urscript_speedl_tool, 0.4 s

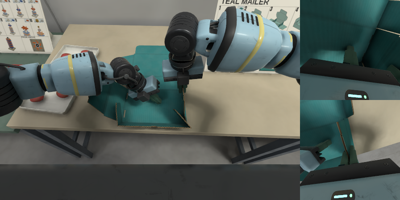R 112 397 302, 19 98 0, 98 -19 -4, 2. L 34 497 318, 58 81 -2, 81 -58 -4, 0. Base. Camera 1293, 0 84 54, 100 0 0

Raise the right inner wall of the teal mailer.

speedl(in_tool([0.002, 0.057, -0.002, 0.12, 0.00, 0.01]), a=5) # right
rq_move(161) # right
speedl(in_tool([0.000, 0.000, 0.000, 0.00, 0.00, 0.00]), a=5) # left
rq_move(254) # left
set_base([0.000, 0.000, 0.002])
